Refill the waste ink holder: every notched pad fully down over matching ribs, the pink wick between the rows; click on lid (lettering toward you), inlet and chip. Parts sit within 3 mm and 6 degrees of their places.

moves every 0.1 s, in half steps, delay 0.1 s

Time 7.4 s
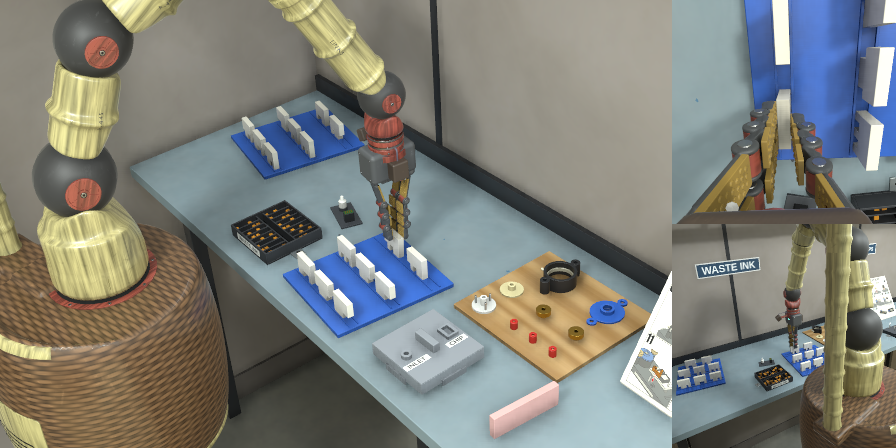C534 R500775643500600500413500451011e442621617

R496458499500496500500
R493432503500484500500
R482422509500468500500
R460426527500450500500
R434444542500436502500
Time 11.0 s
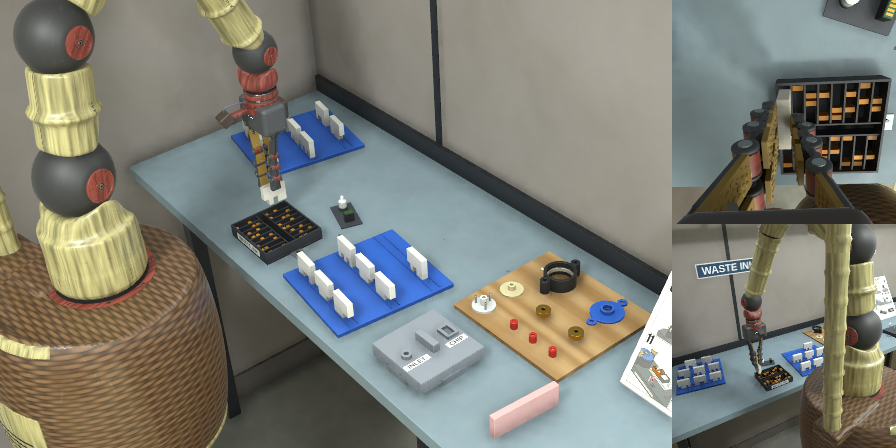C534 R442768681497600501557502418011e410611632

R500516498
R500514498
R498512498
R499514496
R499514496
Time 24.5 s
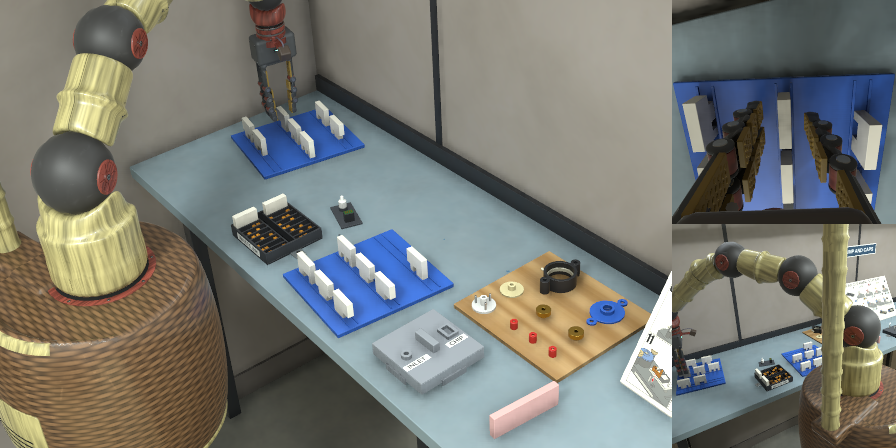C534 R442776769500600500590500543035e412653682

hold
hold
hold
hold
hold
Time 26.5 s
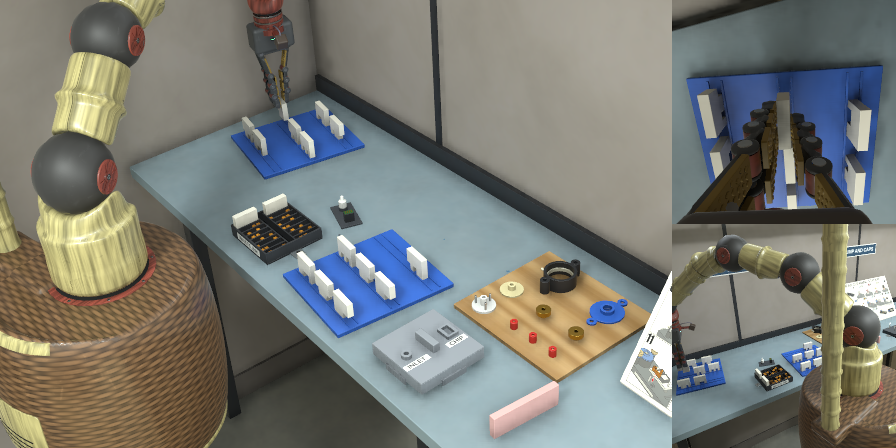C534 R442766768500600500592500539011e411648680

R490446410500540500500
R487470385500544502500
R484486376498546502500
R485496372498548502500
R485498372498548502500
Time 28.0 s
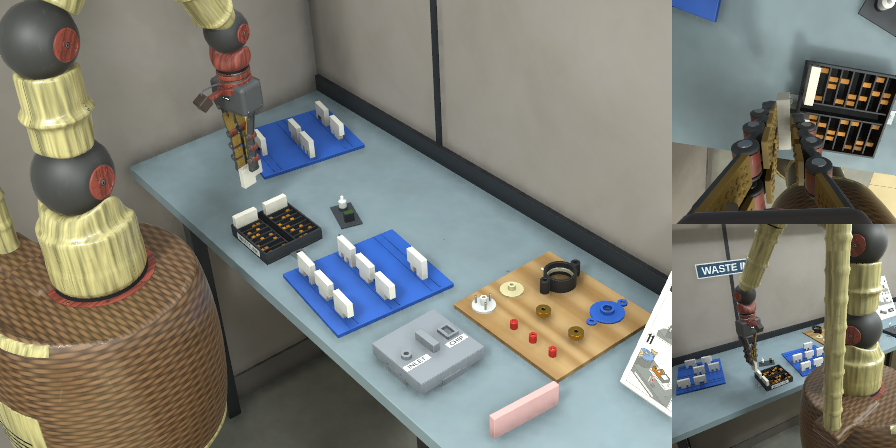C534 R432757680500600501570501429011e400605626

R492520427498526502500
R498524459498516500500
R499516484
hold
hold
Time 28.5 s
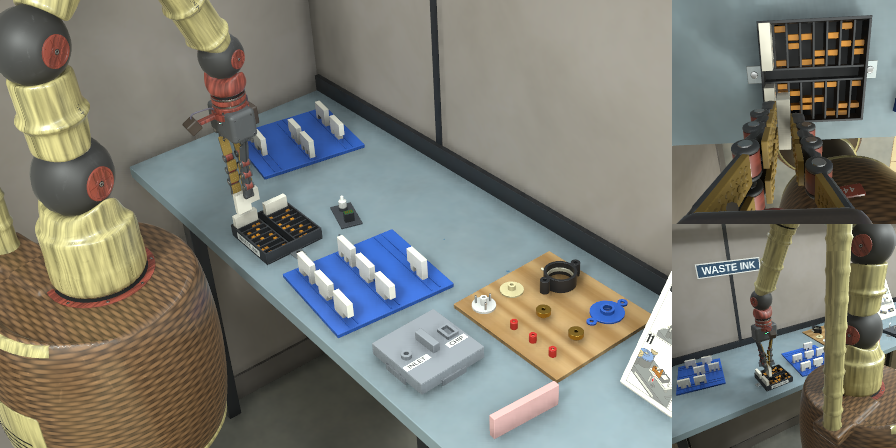C534 R431762667500600500557500418011e400604620

hold
R500498498
R500506498
R498520498500500502500
R496530497
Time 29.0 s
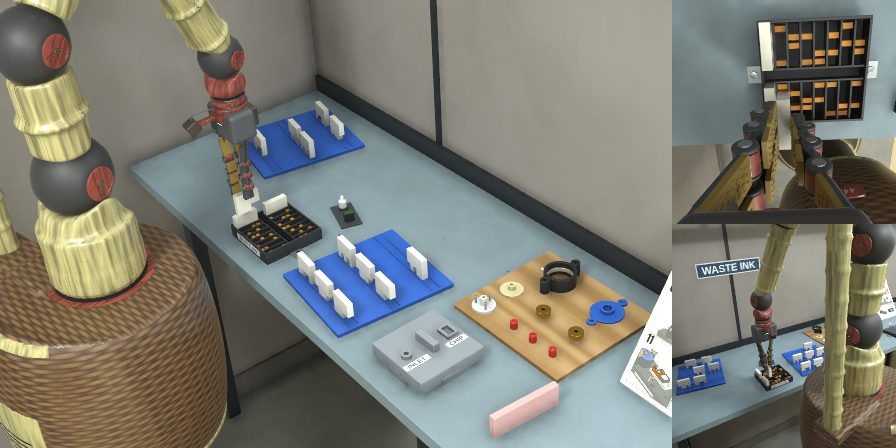C534 R430763667500600500557500418011e400604620

R498530498502500502500
R499526496
R501520496
R499518496
R500514498
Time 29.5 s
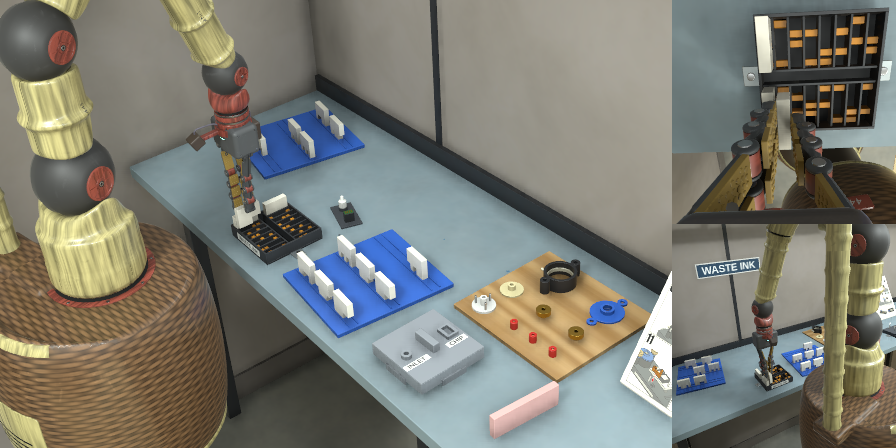C534 R430770667499600500557501418011e404608625

R500514498
R500512498
R500510498
R500512498
R501510496
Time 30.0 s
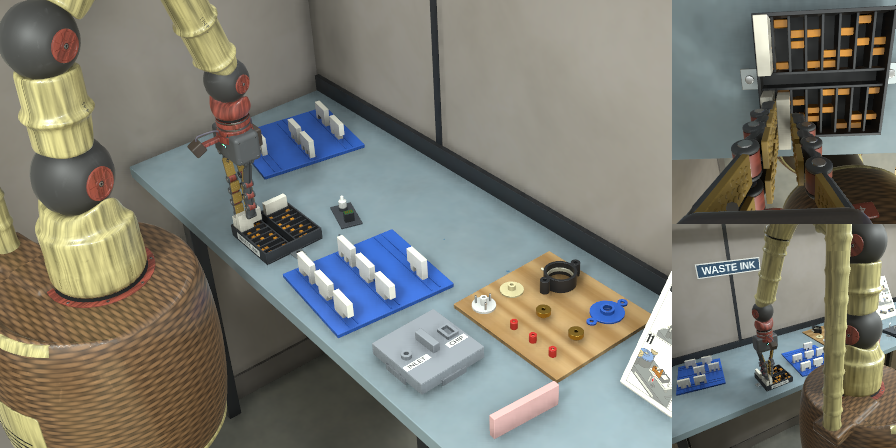C534 R430774667499600501557501418011e405610628

hold
hold
R499500496498500498533
R499494496
R501492496
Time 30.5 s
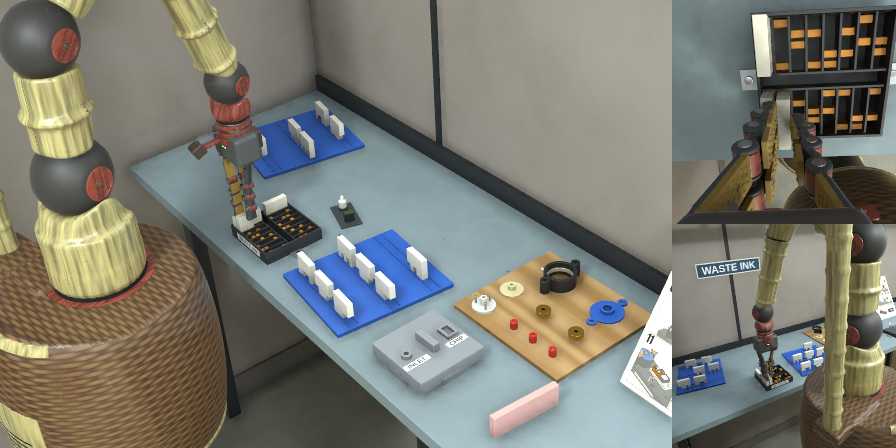C534 R430774667499600500557501418011e406611629

R501492496500500500500
R501490496
R499490496
R500492498
R500492500
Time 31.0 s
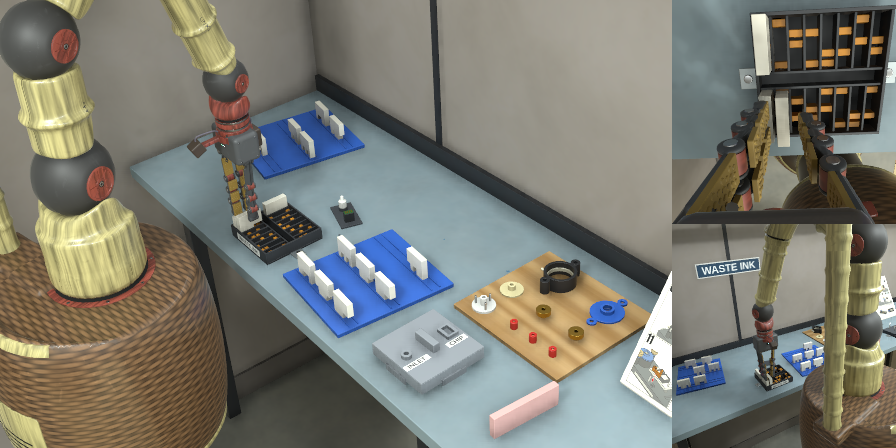C534 R430773667499600500557501418027e405610628

R500490500
R500488498
R504480493500506500500
R513470488500516500500
R531466480500538500500
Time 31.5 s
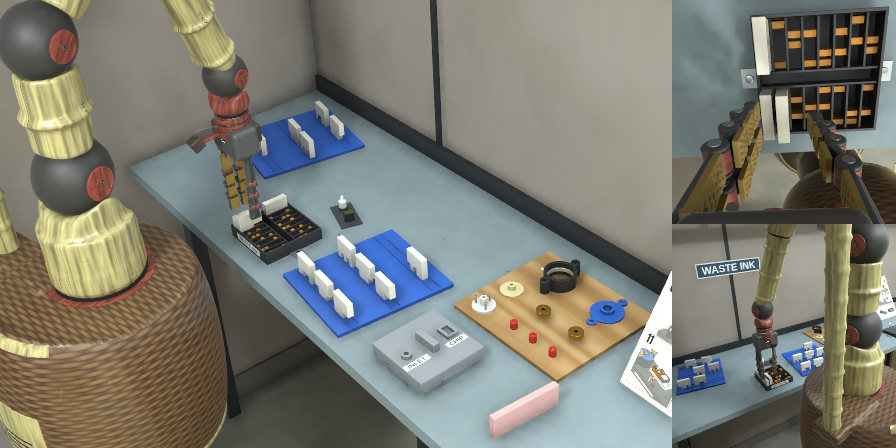C534 R431770667499600500555501417044e404609626

R550470467500558500500
R568480455500572500500
R580488449500574500500
R585494446500576500500
R585498444498576500500
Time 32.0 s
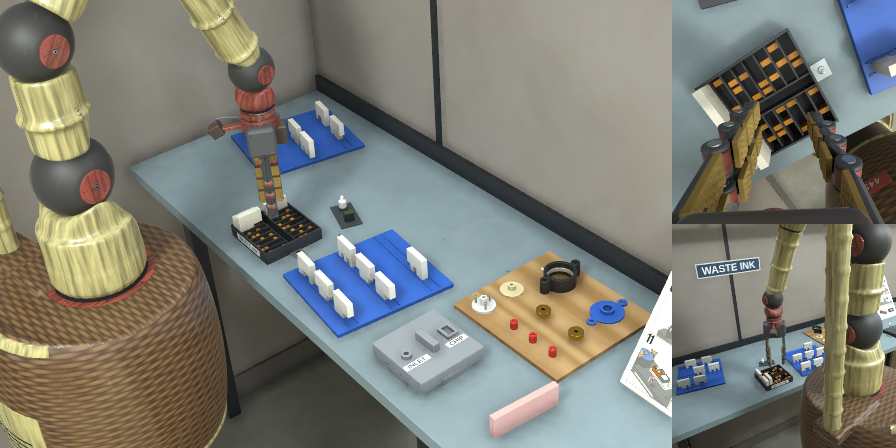C534 R446765658499600501505501400044e407606619

R585498444498576498500
R587498444498576498500
R586500446498576498500
R582502447498576500500
R573506454498572500500
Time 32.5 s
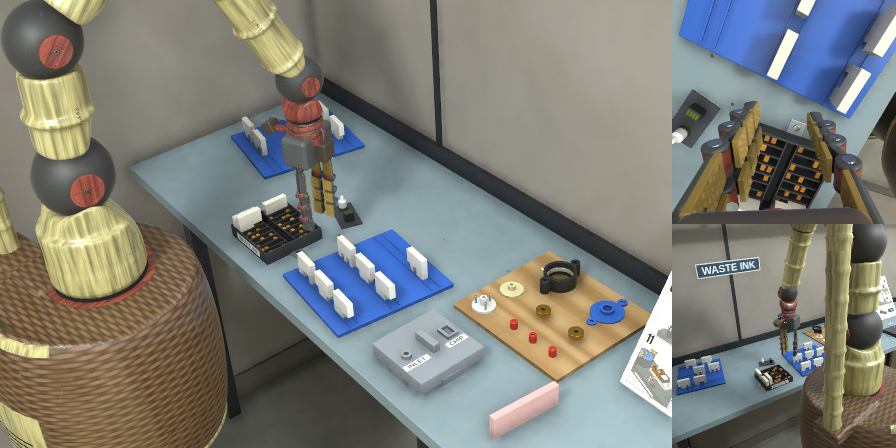C534 R467765645499600501442500419044e418608614

R559512461498568500500
R538516475498548498500
R519518488498528498500
R503512496498512498500
hold
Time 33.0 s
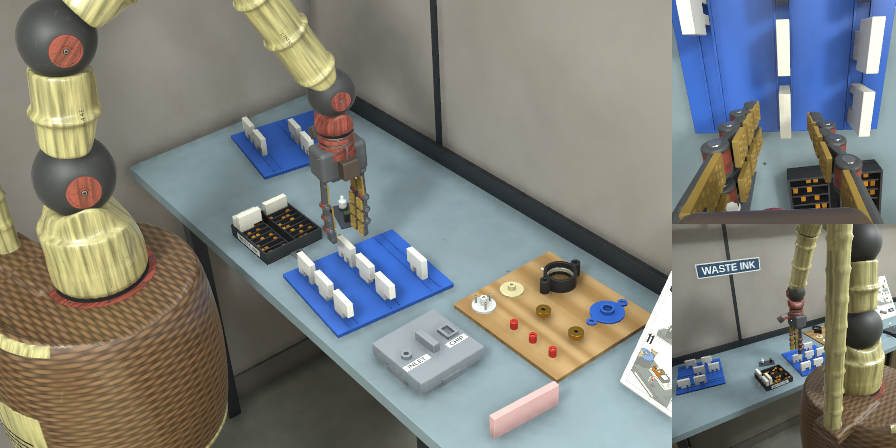C534 R478769638499600500414499450044e427612612

hold
hold
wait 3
R498498500
R498498502
hold
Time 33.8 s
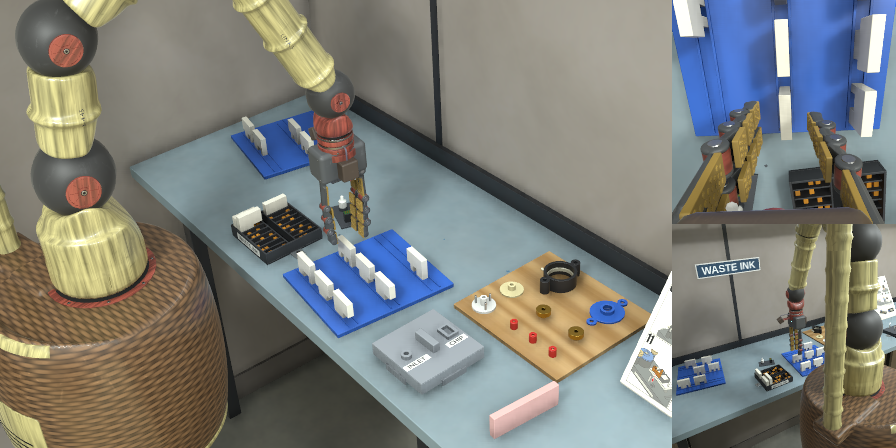C534 R478770638500600500413500451044e427612612

hold
hold
R498508498500500500463
R498520498
R496524497
R498520500
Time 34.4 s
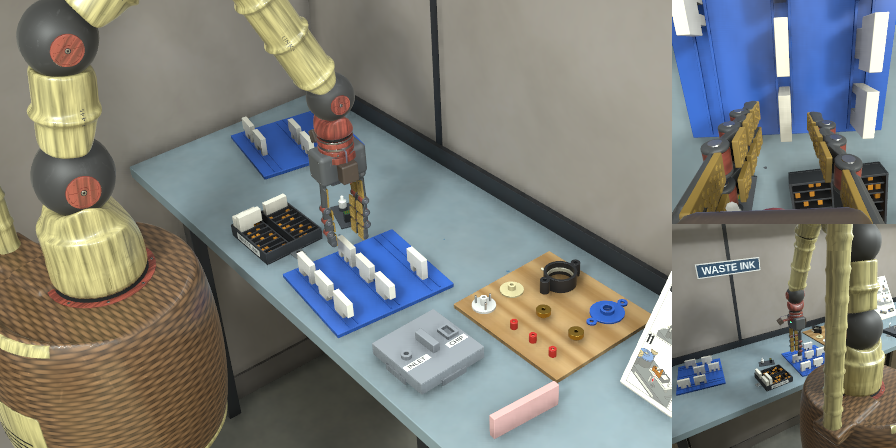C534 R478772638500600500413500451044e429613613

hold
hold
hold
hold
hold
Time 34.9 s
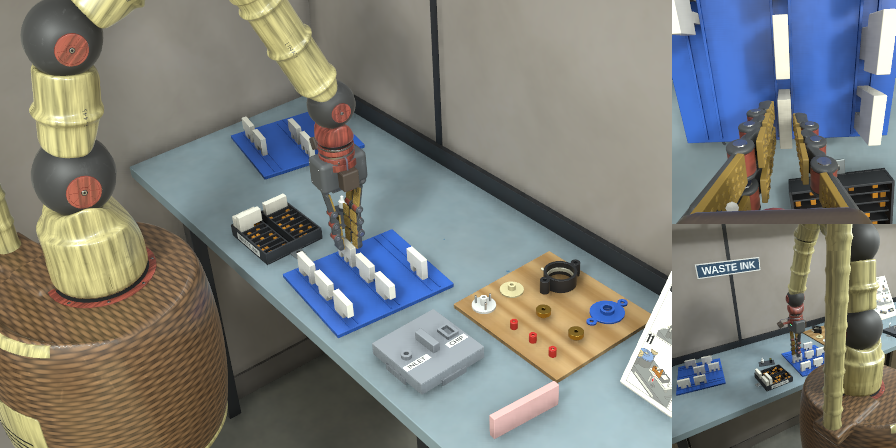C534 R478775638500600500413500451013e430615614

hold
hold
R498484500500500500504
R498468500500498500500
R496446499500488500500
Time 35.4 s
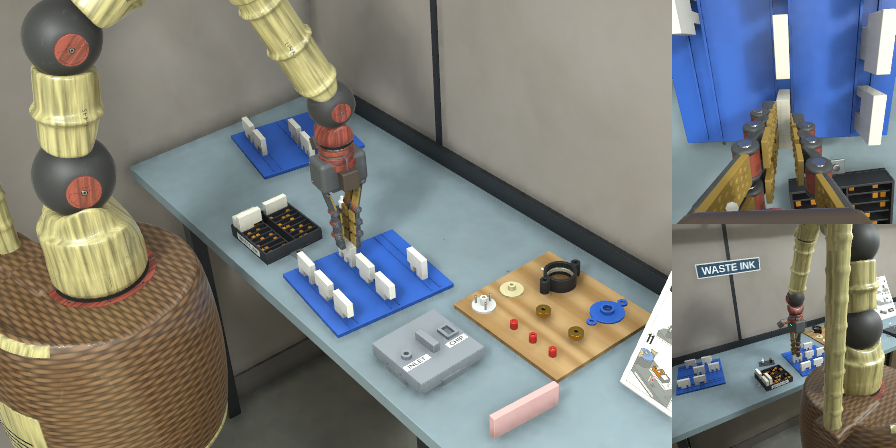C534 R478774638500600500413500451011e430615614

R492436500500472500500
R480434510500454500500
R461442521500438500500
R440456533500430500500
R424470542500426500500
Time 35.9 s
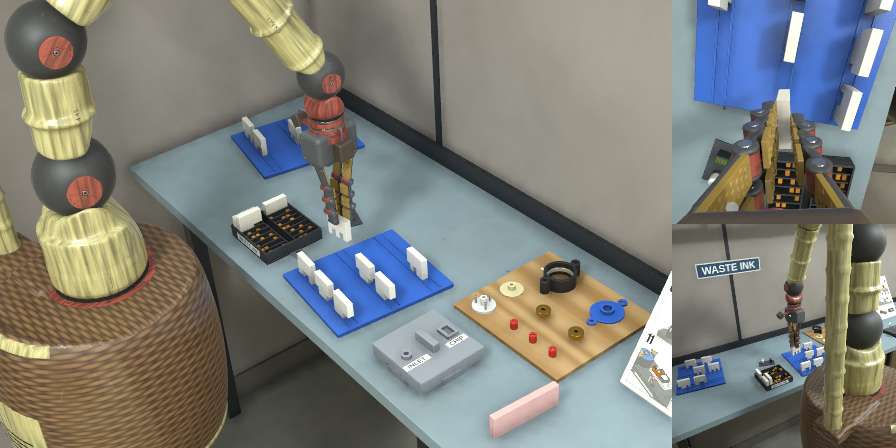C534 R474760640501600500431500428011e419606610

R417484548500426502500
R414494550500428502500
R413500548502428502500
R413500548502428502500
R413500548502426502500
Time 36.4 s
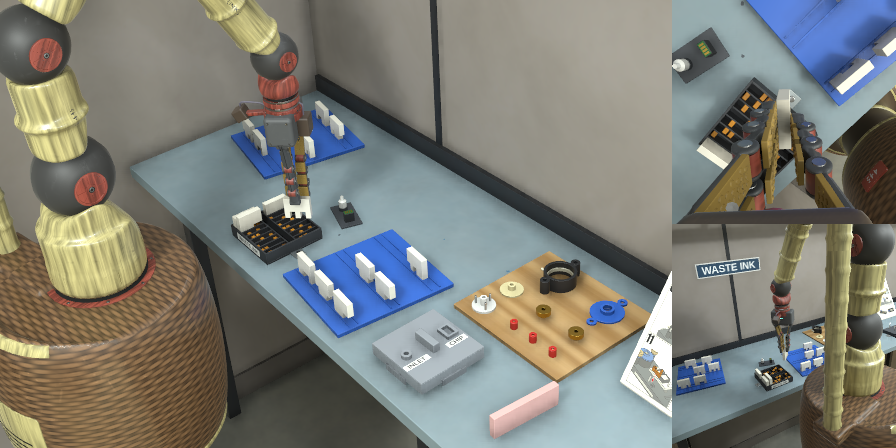C534 R454757652501600500487500401011e406603612

R417502546502428502500
R427510540502430502500
R440518533502436502500
R462522519502454502500
R482522509502474502500
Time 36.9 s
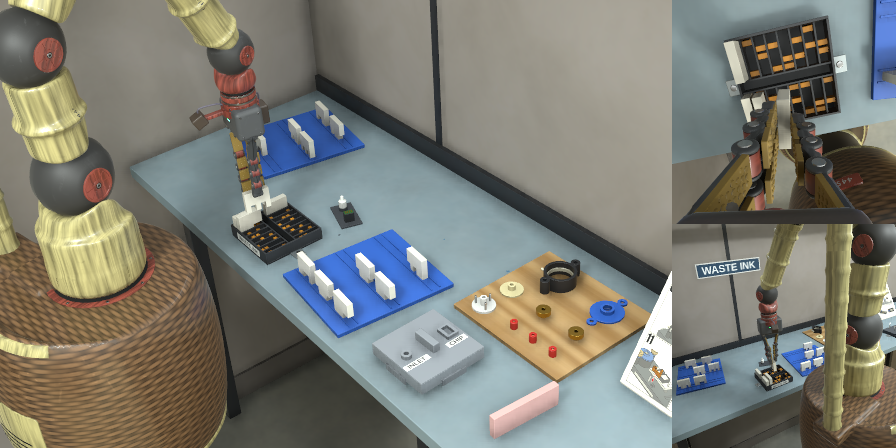C534 R435759663500600500547500412011e400602616

R496514501500490500500
R498504498500496500500
hold
hold
hold
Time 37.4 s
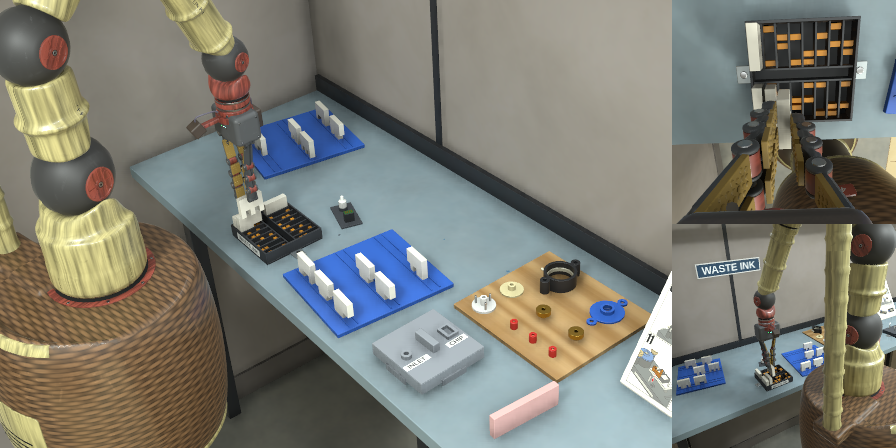C534 R433762664500600500558500418011e400604618

hold
hold
R503498496
hold
hold
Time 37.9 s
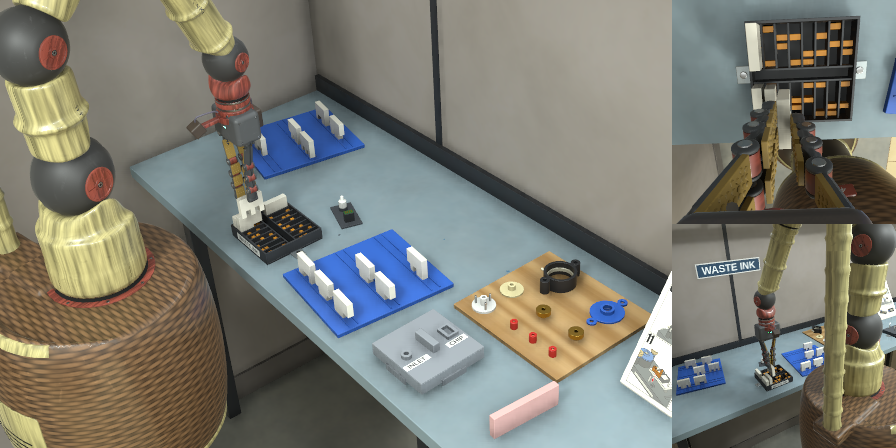C534 R433762664500600500558500418011e400604618

hold
R501512496502500502500
R501524496504500503500
R501532496
R500528498502500500500
R500524498
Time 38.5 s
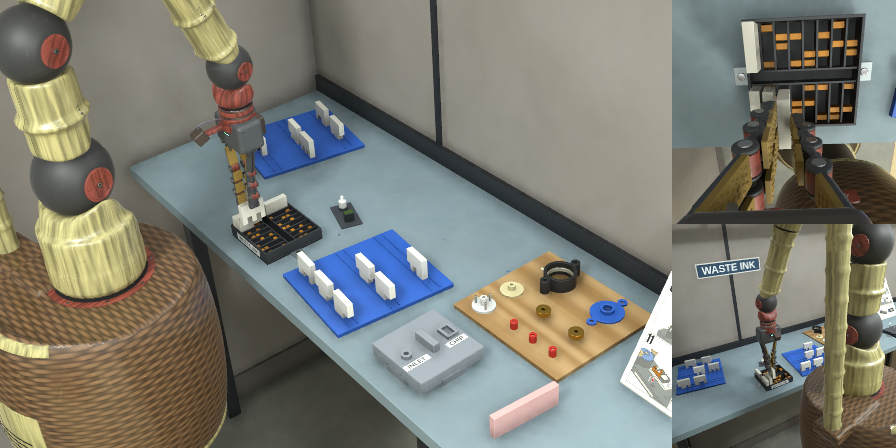C534 R433766664498600501557502418011e403606621

R498520498
R498516498
R498514498
R500512498
R502516498
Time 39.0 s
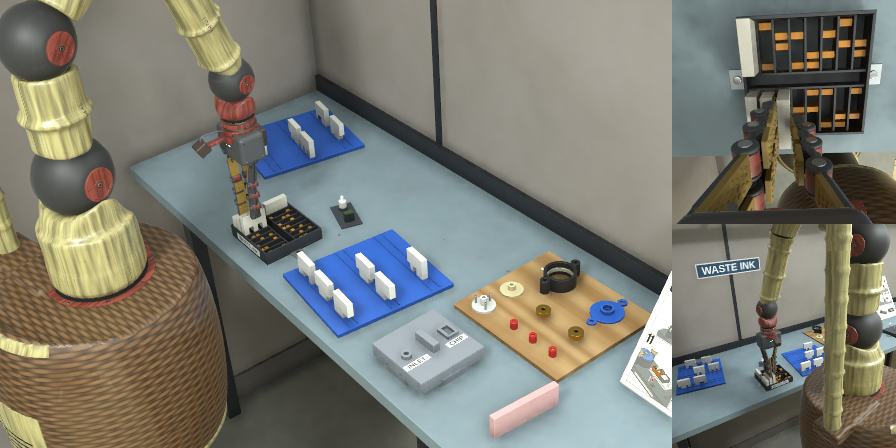C534 R433772664498600501557502418011e406609625

R502520498
R502520498
R502514498
hold
hold
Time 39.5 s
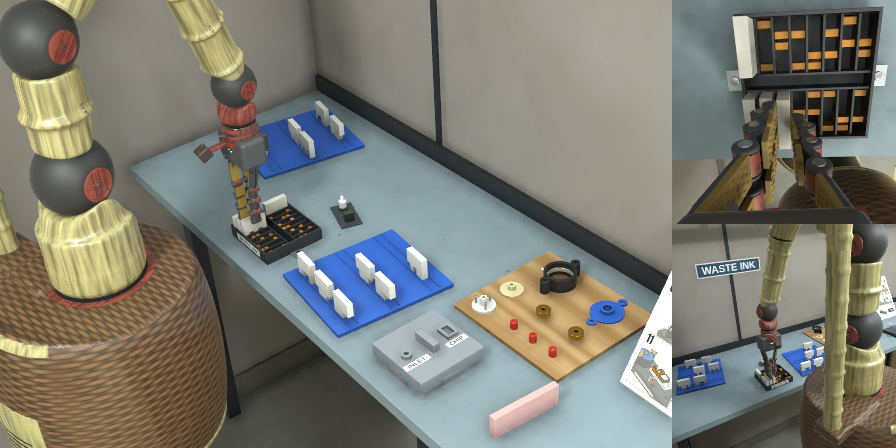C534 R433774664497600501558503418011e408611627

R502502498500500498533
R502496498
R502494498
hold
R502492498
